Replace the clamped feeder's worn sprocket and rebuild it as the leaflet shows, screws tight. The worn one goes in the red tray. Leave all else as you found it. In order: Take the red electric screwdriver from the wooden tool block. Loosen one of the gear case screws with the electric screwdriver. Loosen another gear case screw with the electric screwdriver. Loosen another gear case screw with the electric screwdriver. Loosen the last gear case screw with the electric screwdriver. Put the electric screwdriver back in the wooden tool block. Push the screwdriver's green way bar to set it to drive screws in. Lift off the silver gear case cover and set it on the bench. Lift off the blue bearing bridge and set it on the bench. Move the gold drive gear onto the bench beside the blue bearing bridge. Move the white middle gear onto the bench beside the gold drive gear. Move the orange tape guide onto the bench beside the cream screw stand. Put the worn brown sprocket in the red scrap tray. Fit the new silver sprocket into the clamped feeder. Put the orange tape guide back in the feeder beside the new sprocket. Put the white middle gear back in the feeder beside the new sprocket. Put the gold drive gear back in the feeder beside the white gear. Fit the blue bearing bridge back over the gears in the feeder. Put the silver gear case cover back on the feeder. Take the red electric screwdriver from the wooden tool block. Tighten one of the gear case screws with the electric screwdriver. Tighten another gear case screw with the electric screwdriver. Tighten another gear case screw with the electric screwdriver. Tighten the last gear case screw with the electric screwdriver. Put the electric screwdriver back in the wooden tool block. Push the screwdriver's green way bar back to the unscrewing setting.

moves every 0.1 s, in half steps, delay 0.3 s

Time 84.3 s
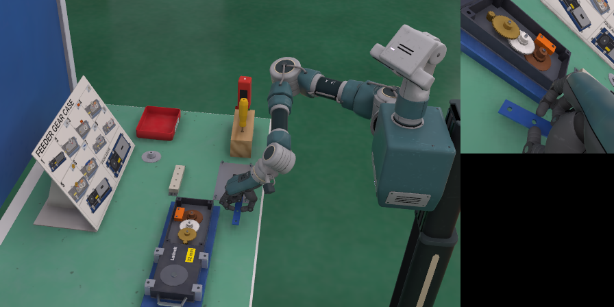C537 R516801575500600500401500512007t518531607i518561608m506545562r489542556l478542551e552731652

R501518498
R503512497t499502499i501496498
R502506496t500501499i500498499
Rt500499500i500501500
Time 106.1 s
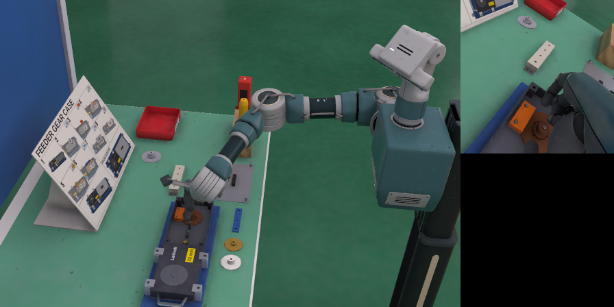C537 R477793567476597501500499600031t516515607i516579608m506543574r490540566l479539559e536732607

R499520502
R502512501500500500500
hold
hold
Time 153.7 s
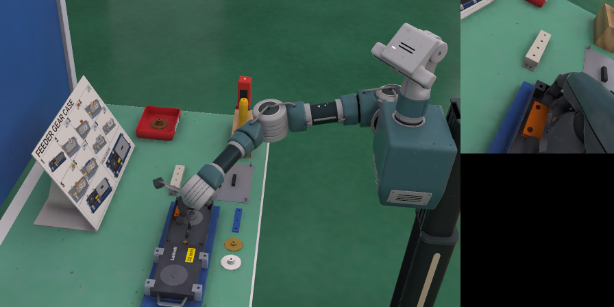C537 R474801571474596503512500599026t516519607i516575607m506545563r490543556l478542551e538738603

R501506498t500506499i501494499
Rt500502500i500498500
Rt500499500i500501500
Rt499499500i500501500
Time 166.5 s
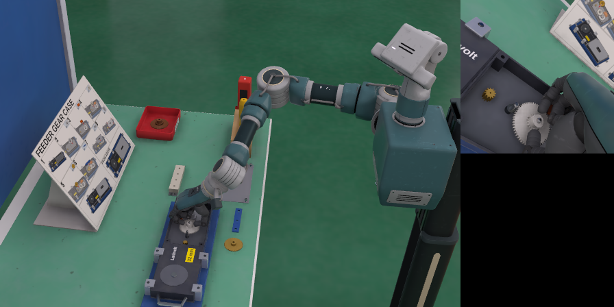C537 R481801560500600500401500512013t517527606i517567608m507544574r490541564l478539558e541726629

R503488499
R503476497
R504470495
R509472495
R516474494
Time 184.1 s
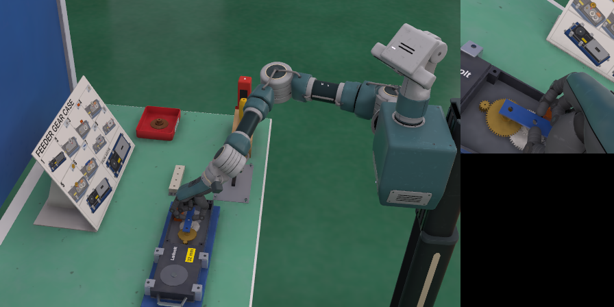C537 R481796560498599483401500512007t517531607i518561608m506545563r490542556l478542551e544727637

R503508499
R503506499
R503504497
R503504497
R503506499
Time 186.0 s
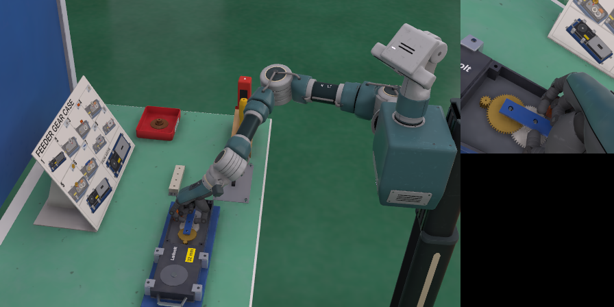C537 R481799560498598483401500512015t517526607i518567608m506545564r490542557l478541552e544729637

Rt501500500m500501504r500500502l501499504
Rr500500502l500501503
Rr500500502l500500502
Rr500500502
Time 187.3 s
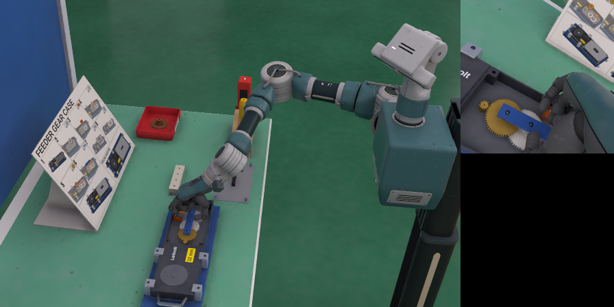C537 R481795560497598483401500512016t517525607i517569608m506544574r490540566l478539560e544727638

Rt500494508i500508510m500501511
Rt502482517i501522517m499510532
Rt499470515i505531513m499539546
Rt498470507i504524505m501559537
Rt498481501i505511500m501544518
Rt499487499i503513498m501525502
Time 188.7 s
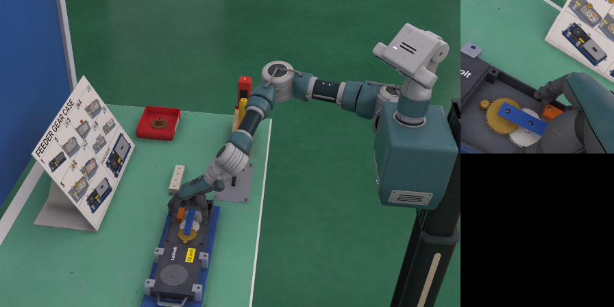C537 R482795560498598483401500513076t517504627i523596627m506594627r490540566l478539560e544726637

R550488581507498499500t501513501i499490500m500492500
R553496589509498500500t501512500i500491500m500491500e549482572
R552500590509500500500t500511500i500487500m500488500
R553500589508500497500t500511500i500489500m500488500
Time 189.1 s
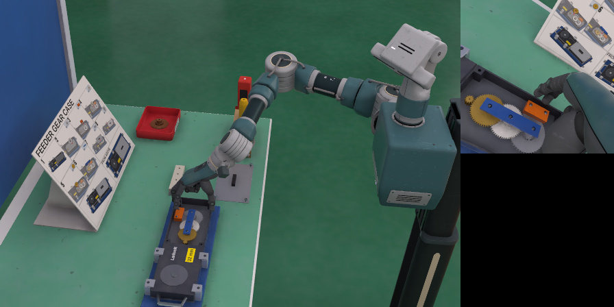C537 R485787569498599485401500512080t514499624i524595626m506594625r490540566l478539560e548721646

R555500589508500497500t500511500i500489500m500488500
R552500590509500500500t500510500i500488500m500488500
R552500590509500500500t500509500i500488500m500488500
R552504586508500497500t500509500i500494500m500495500
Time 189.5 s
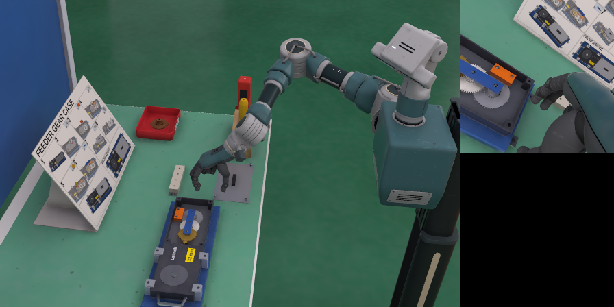C537 R497787589498600491401499512056t515511624i524582625m506582625r490540566l478539560e561718662

R548508580508498497500t500503500i500495500m500496500
R536522562507498499500t500504500
R521538533504500500500t500502499i499497499m500497499e529510515
R509544510t501507498i499495499m500495499r500501498l501501498
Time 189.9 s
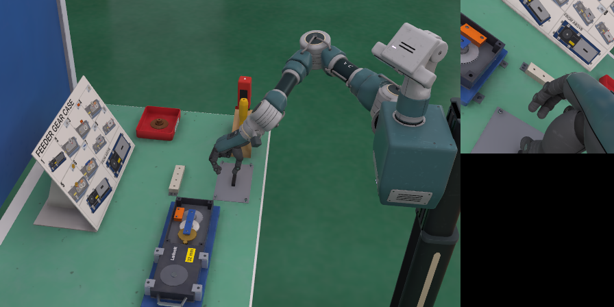C537 R508787609499600497401499512031t515523625i524569626m506568625r490540566l478539560e578719676

R502532501t500501500i500499500m500499500r500501500l501500500
R503518499i500501501m500501501r500500501
R503506499l500500501
Ri500501500
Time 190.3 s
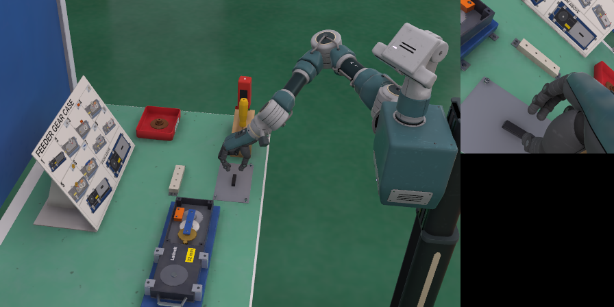C537 R514794618500600500401500511022t515528624i523565625m506565625r490540565l479539559e585721680

hold
hold
R502512496
R502524496
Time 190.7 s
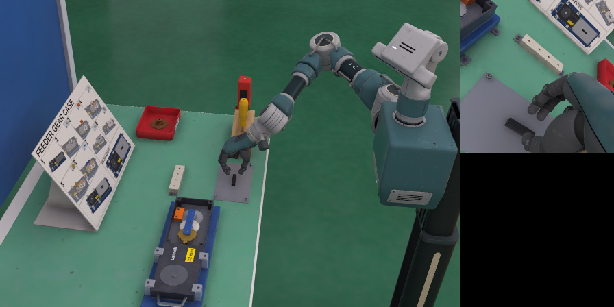C537 R514797619500600500401500511024t515527624i523566626m506566626r490540566l479539560e585722680

R502530496
R501528498
R501522498500500500500
R503516497
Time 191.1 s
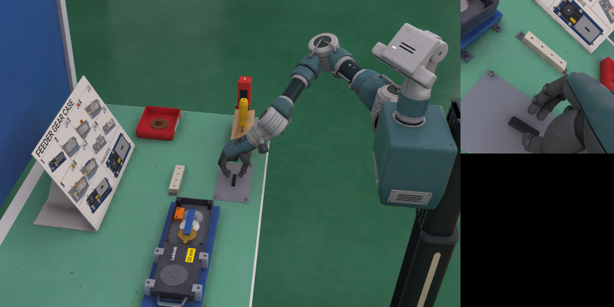C537 R514800619500600500401500511024t515527624i524566625m506566626r490540566l479539560e585723679

R502508496
hold
hold
R503500499t500503500i500497500m500496500
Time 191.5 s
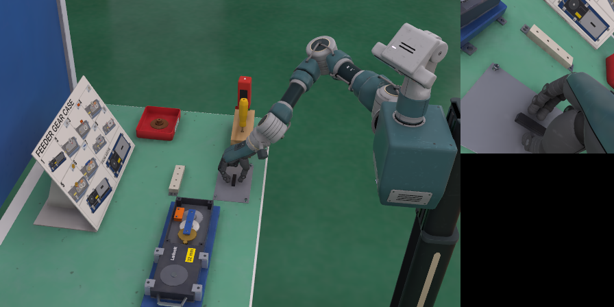C537 R514805618500600500401500511024t515527624i524566625m506566626r490540566l479539560e583726679

Rt500506500i500495500m500494500
hold
Rt500505500i500495500m500494500
Rt500505500i500495500m500494500
Rt500505500i500495500m500497500
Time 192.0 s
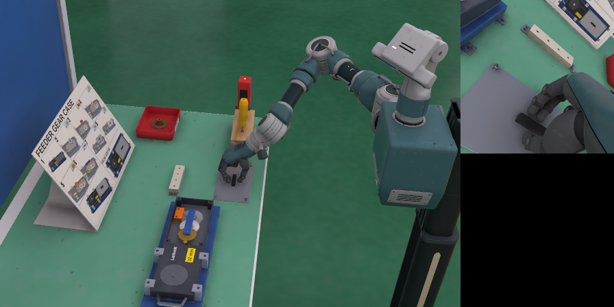C537 R514805618500600500401500511019t515529625i524564625m506563626r490540566l479539560e583726679

Rt500500499i500495500m500500499
Rt500505498i500498499m500496498
Rt501513496i499495498m500492497r500500498l500500498
Rt502521493i498492496m499489496r500500497
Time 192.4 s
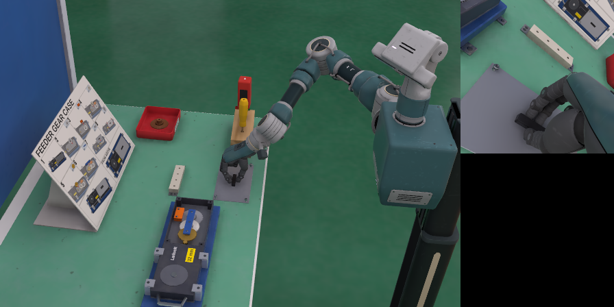C537 R513805618500600500401500511009t515533625i524558626m506558626r490540566l479539560e583726679

Rt502523492i498490496m499489495l501500497
Rr500500497
Rr500500497l501501498
Rr500500497l500500498
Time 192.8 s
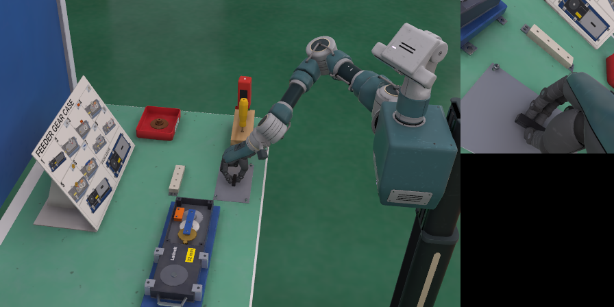C537 R514805618500600500401500511007t515535624i524557625m507557626r490540565l479539558e583726679

Rr500500497l500500498
hold
R501494498r500501497l500501498
R501490498
R501486498
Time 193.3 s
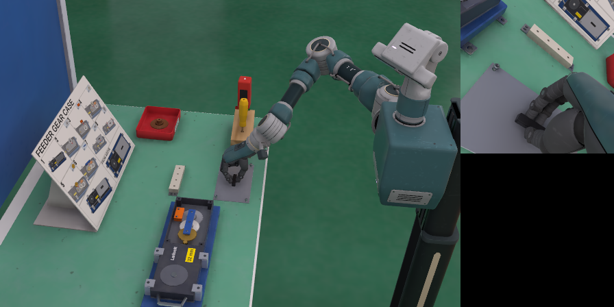C537 R514805618500600500401500511007t515535624i524557625m506557626r490540560l479540554e583726679

R502484496r500501498l500501498
R502470496
R502456496
R501446498r499501499
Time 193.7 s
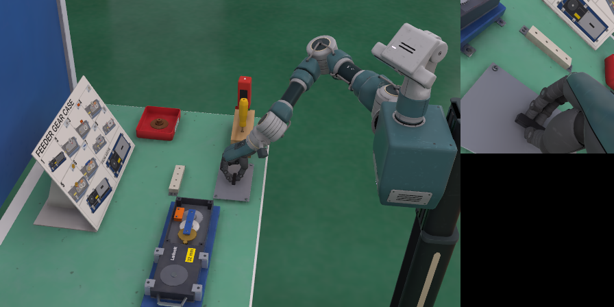C537 R514803619500600500401500511007t515535624i524557625m506557626r490541558l479541553e584725679

R502444496
R497448488e497474497
R489454476
R475472452
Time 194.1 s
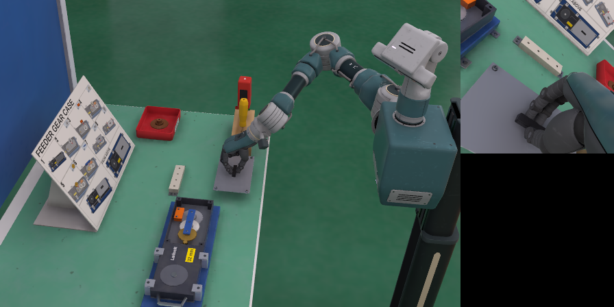C537 R513794618500600500401500511007t515535624i524557625m506557626r490542556l478541551e585722680

R464490432
R459498423
R461498424
R463498425
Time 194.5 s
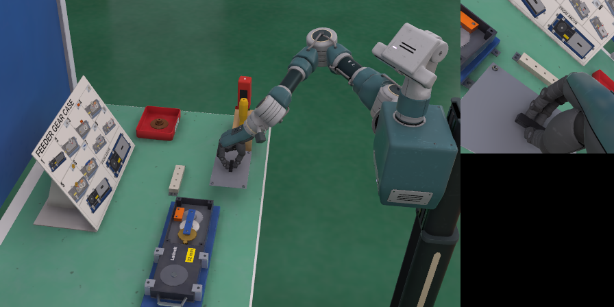C537 R510786611500600500401500511007t515535624i524557625m506557626r490542556l478542551e581718677

R461498424e434494436
R461498424
R462496422
R461496424
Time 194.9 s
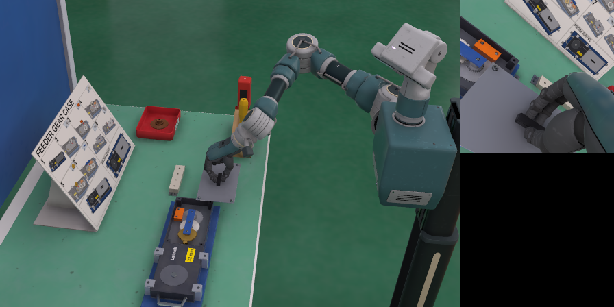C537 R500786595500600500401500511007t515535624i524557625m506557626r490542556l478542551e564717666

R461498424
R461498424
R463498425
R468498434
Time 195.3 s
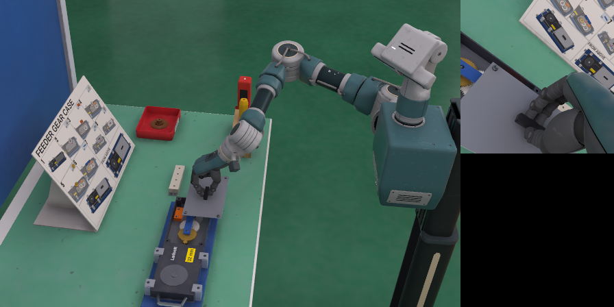C537 R491786579500600500401500511007t515535624i524557625m506557626r490542556l478542551e552717651

R473500447
R482504466
R493508482
R499504493
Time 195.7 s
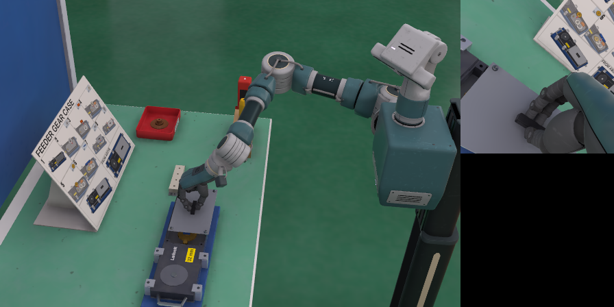C537 R483786564500600500401500511007t515535624i524557625m506557626r490542556l478542551e543718636

R501500498499500502500
hold
hold
R503504497502500501500
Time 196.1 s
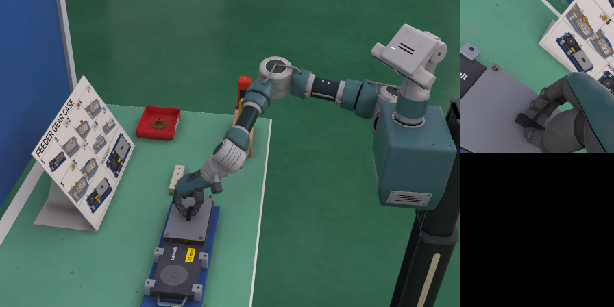C537 R481788560500600500401500511007t515535624i524557625m506557626r490542556l478542551e541719631

R503508497504500502500
R502510496
R502508496503500499500
R503506497
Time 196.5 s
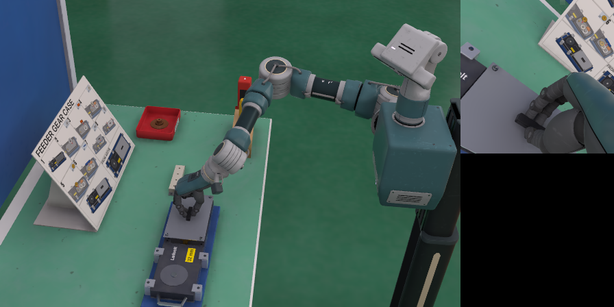C537 R481789560499600500401499511007t515535624i524557625m506557626r490542556l478542551e541720631

R503504499502502501500t503522492r500501500
R503504499
R503504499
hold
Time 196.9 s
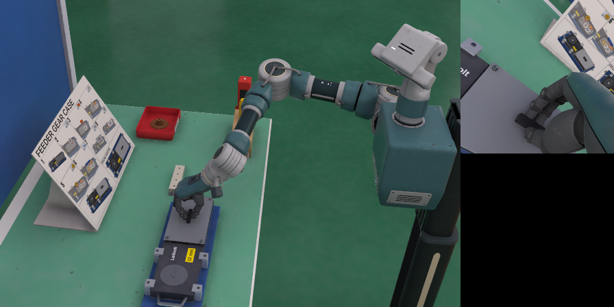C537 R481790560500600502401499511007t515535624i524557625m506557626r490542556l478542551e541720630

R502500501
R500498500
hold
R500498496
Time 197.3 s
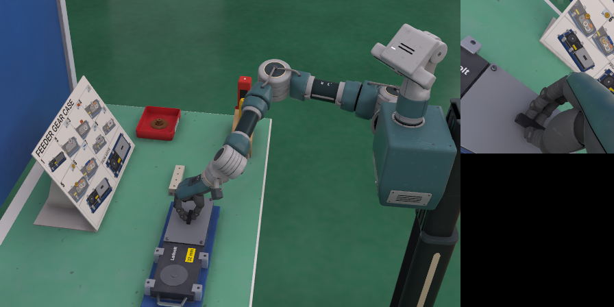C537 R481791560499600502401499512006t515535624i524557625m507557626r490543556l478542551e541721629

hold
R502500495
R504498495
R505498498
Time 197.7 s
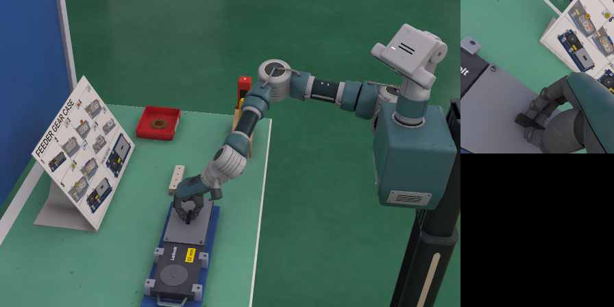C537 R481791560499600502401499512006t515535624i524557625m507557626r490543556l478542551e541721629

hold
R504498500
R502498501
R500500500
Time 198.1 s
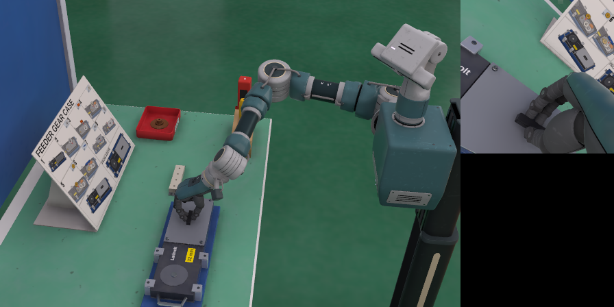C537 R481792560499600502401499512006t515535624i524557625m507557626r490543556l478542551e541721629

R501502498
R502504496
R501504498
hold
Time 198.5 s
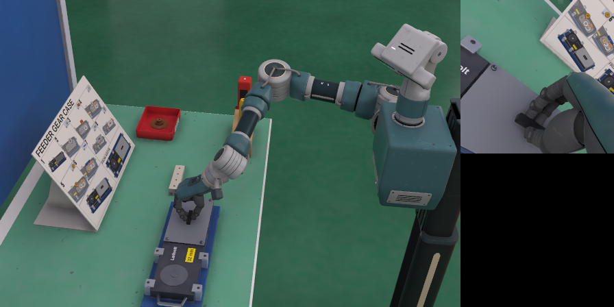C537 R481792560499600502401499512006t515535624i524557625m507557626r490543556l478542551e541721629

R503500499
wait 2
Rt501511496i499495498m499494497
Rt500499500i500499500m500499500
Ri500501500m500501500
Rt500499500i500502500m500502500
Rt500499500i500502500m500502500
